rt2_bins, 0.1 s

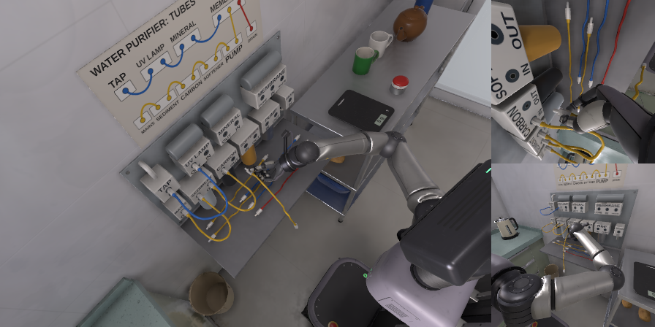R 578 -6 986, 70 71 4, 0 6 -100, 3, tips 14 28 104, 13 50 106, 6 38 53, -8 37 47. Base. Camera 211 270 1786, 43 -31 -85, -75 -65 -15

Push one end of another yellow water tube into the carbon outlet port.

0 134 128 130 128 131 127 255 128 128 128 128 128 128 128 128 128 128 128 128 128 128 128
